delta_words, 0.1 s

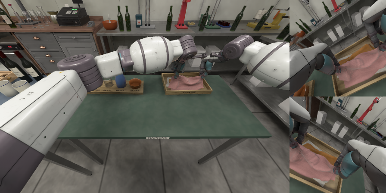R 394 406 607, -5 100 -1, -3 1 100, 0, tips 22 35 152, 27 54 152, 9 56 78. L 213 409 598, 4 100 -1, 2 -1 -100, 0, tips 21 -50 154, 25 -68 156, 9 -56 79. Base. Head 0 46. Camera 1334, 0 72 70, 100 0 0

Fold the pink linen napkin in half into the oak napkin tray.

R left 1 down 20 away 25 tipaway 0 open 1t500509498i501495497m500500500 L left 1 down 21 away 24 tipaway 0t502483494i503518494m500500500 B500500500
